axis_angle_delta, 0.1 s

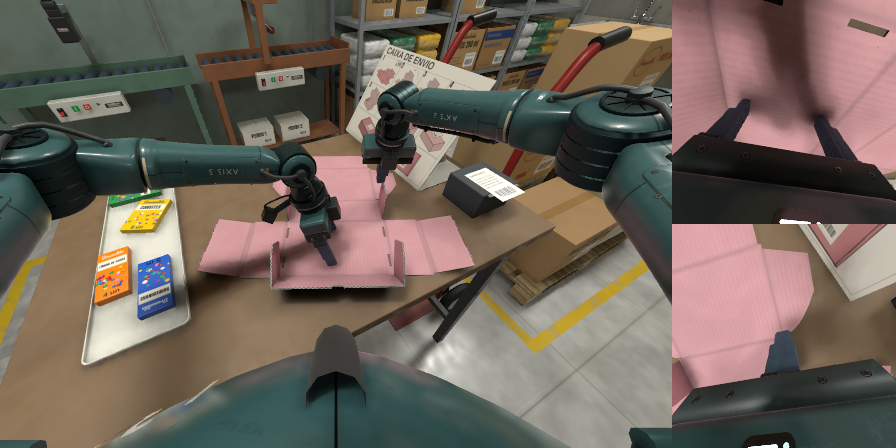R 646 -114 70, 26 0 -97, 1 -100 0, 0. L 475 11 17, 1 -28 -96, 100 2 0, 90. Base. Head 0 46. Camera 107 0 451, 70 0 -72, 0 -100 0

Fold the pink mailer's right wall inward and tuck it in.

right position: -0.1 0.0 -2.5; rotation: 0.45 -0.84 0.30 0.4
left position: -0.3 0.1 -2.0; rotation: 0.60 -0.01 -0.80 0.9
base: 0.0 0.0 0.0
